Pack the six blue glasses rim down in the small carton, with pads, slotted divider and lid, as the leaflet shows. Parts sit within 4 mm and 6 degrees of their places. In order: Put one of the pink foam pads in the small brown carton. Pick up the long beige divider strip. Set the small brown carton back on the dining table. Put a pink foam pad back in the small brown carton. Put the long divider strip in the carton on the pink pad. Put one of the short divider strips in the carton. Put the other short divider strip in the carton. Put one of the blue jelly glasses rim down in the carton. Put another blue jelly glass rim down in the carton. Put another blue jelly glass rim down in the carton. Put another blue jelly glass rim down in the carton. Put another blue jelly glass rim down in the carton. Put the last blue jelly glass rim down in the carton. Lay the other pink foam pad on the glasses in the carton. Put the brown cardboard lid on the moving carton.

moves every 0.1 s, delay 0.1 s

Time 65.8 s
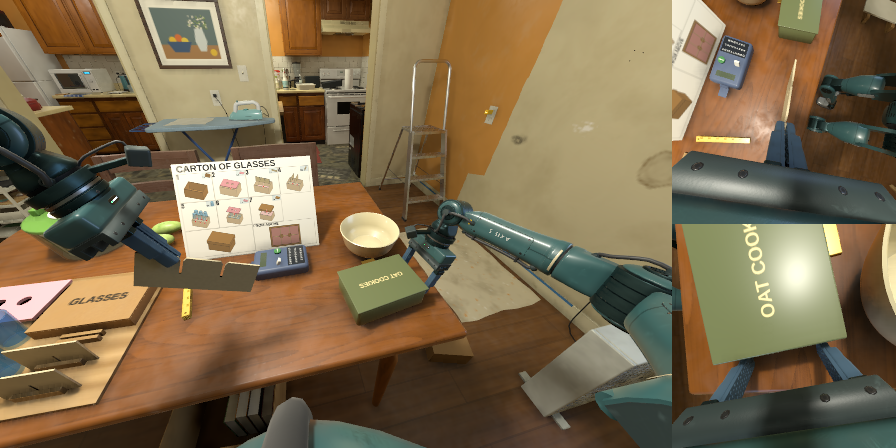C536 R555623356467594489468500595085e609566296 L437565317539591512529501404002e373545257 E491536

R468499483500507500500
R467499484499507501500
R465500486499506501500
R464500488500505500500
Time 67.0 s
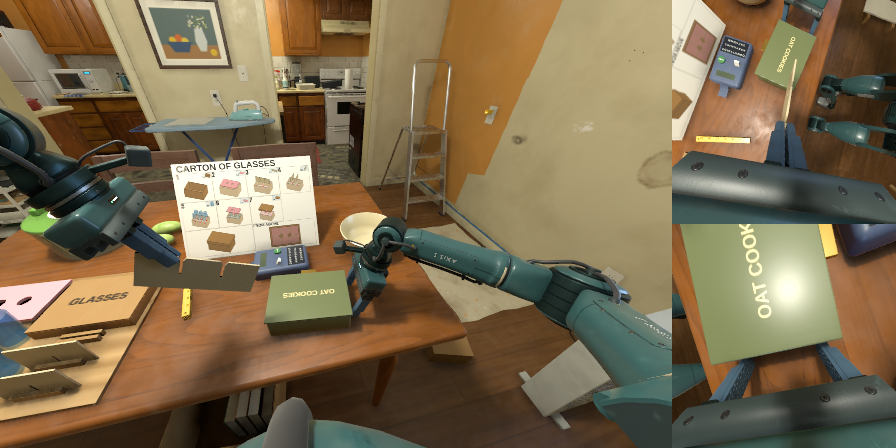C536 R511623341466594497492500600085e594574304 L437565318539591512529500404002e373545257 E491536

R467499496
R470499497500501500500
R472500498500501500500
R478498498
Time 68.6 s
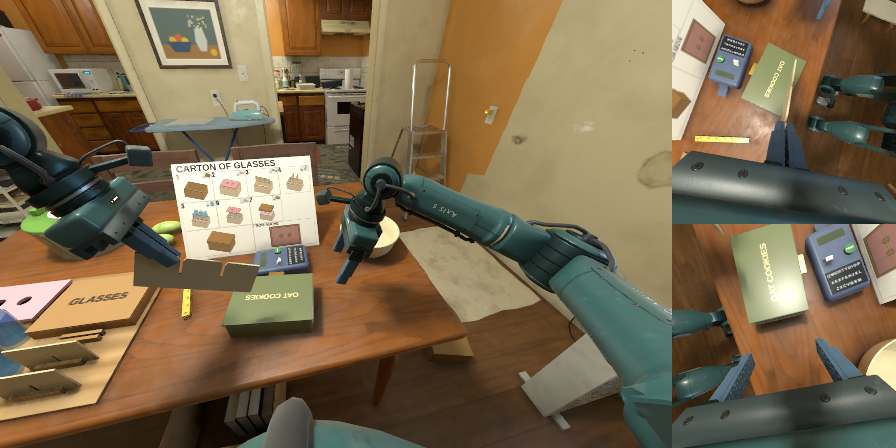C536 R505591339466594498495500600085e589561312 L437565317539591512529500404002e373545257 E491536

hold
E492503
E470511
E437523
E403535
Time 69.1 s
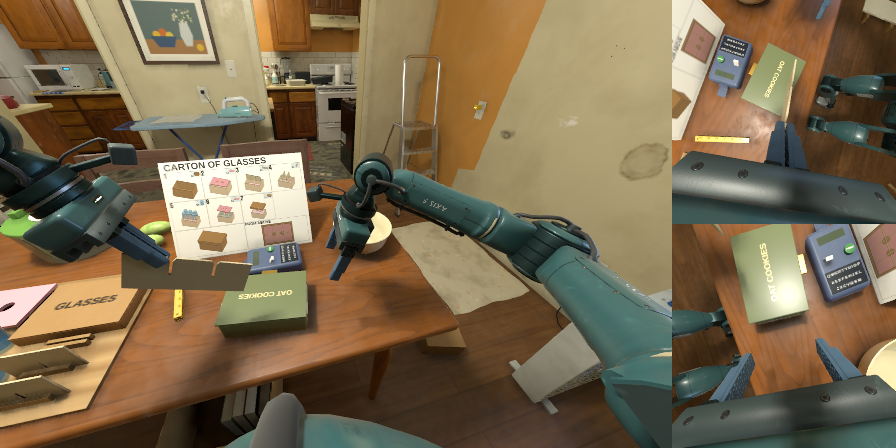C537 R498590340466594496489500599085e583561317 L431565313538591514535500406002e372545249 E487537

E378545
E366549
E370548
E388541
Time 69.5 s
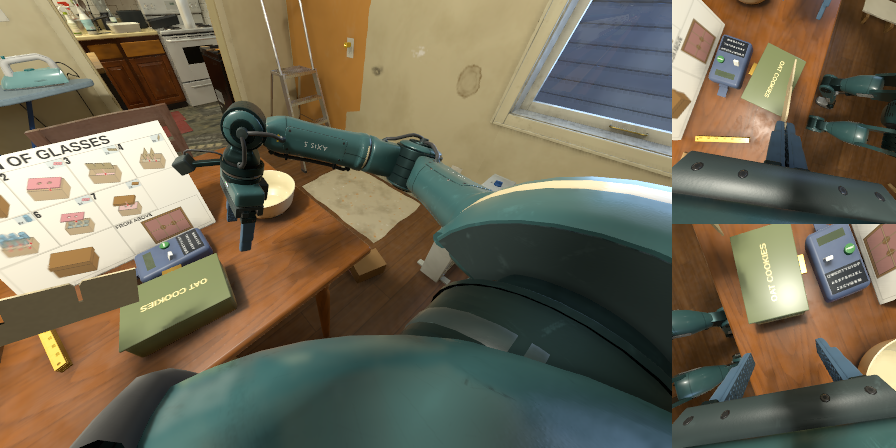C548 R445587326472594480442500581085e531557348 L400561271526591531576500435002e379541186 E458548

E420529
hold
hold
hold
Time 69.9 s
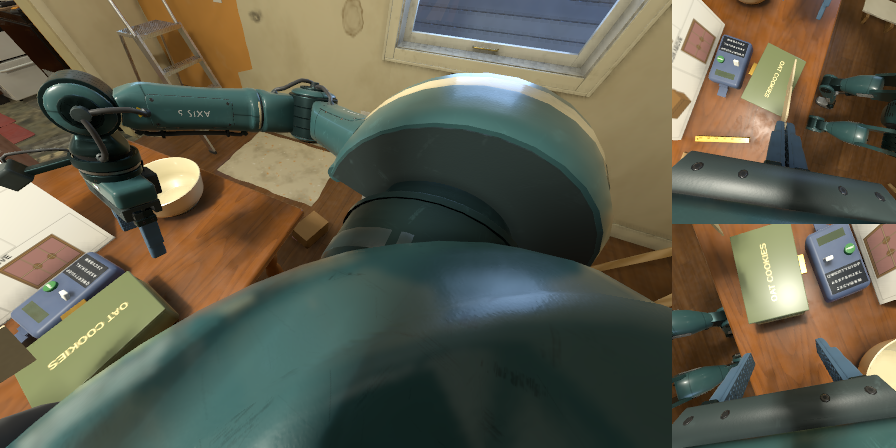C555 R417584303481594472418500557085e490555353 L393559236515591538593500464002e401539149 E439555

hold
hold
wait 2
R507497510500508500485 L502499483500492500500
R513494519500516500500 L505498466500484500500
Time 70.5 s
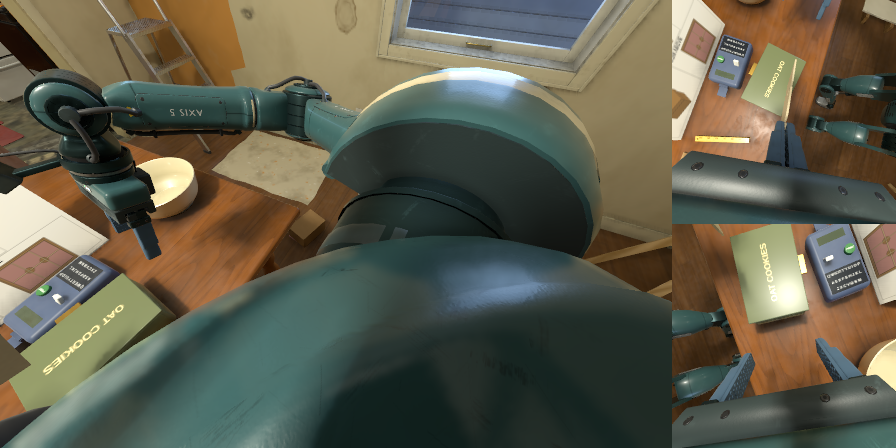C555 R416584302481594472417500556085e489555353 L393559235514591538594500466002e402539148 E438555

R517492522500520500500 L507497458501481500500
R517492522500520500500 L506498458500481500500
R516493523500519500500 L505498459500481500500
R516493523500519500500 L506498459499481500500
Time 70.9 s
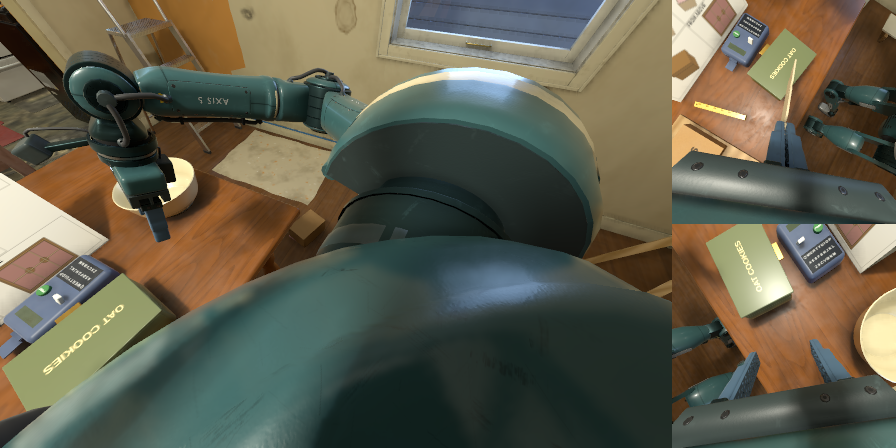C555 R422581311474594478435500576070e499554357 L395558219504591541600500491002e415537131 E438555

R517493523500519500500 L506498459500481500500
R517493523500519499500 L505498458500481499500
R517493523500519499500 L505498458500482499500
R517493522500519500500 L505498461500483500500
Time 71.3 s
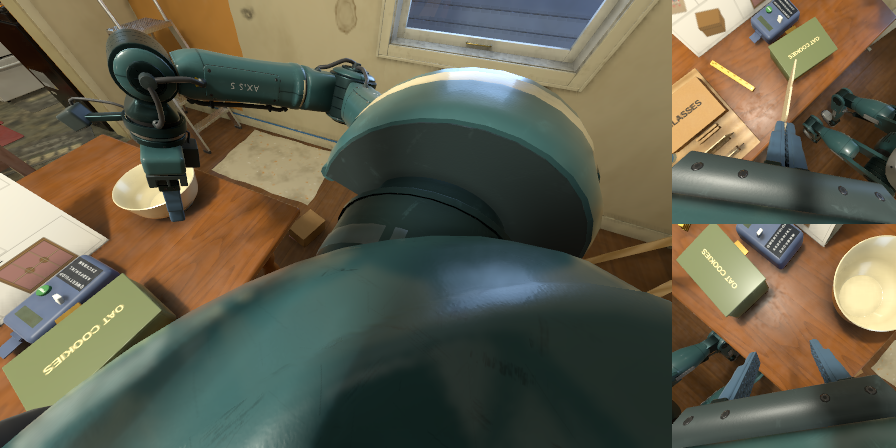C555 R430578320469594486459500591070e510551361 L397557201492591540598500519002e434532117 E438555

R518494522500519500500 L504499473499488500500e531497489
R518495522500519499500 L502499487499494500500
R518496522500519499500
R519496521500519500500 L500501499
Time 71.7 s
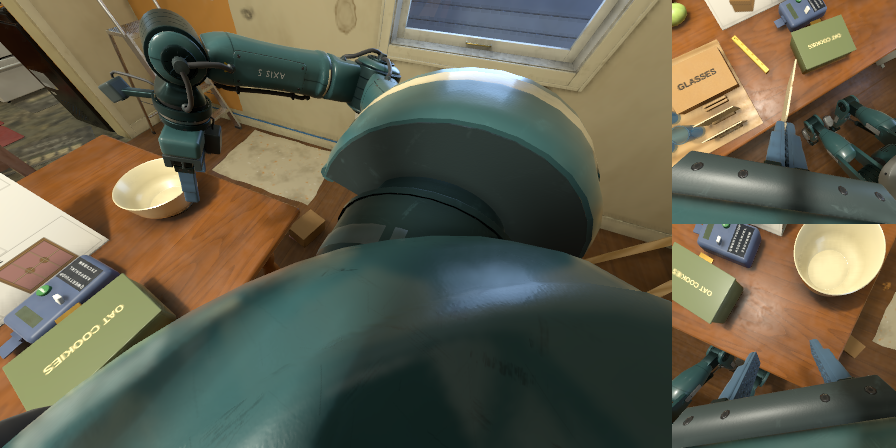C555 R437576330466594495486500599070e520548363 L398557189485591538593500536002e448530111 E438555

R520497520501519500500 L500500499500500500500
R521498518501519499500
R522499518500519499500
R522500517500519500500
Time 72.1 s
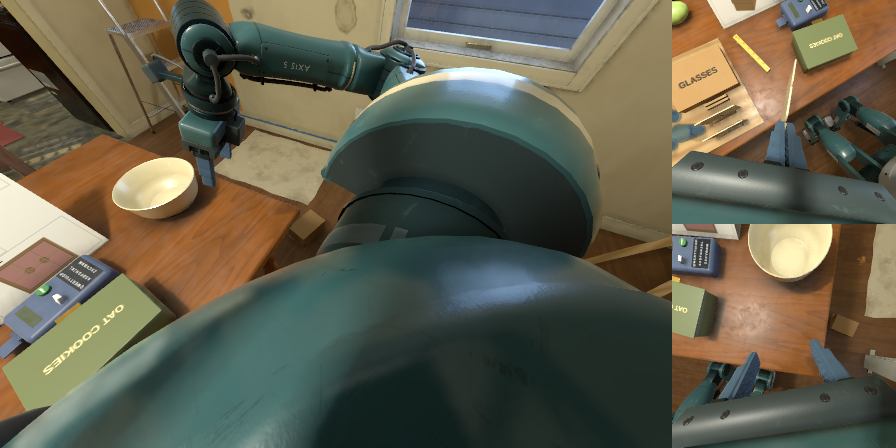C555 R446574338466594505515500599070e530545363 L398557189485591538593500537002e449530111 E438555

R523501516500519500500
R524502515500519500500
R524503514500519500500
R525505513500519499500
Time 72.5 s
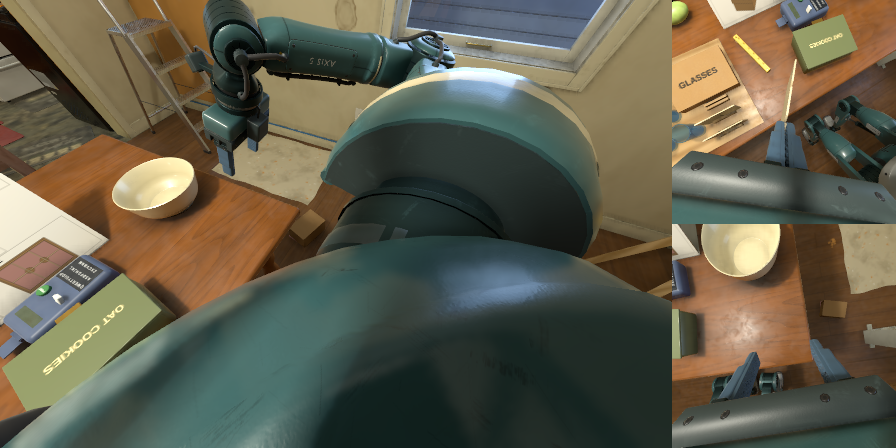C555 R457575346469594515546500589070e544541361 L398557189485591538593500537002e449530111 E438555

R526506513500519499500
R527506512500519500500
R527506511500519500500
R527506511500519499500
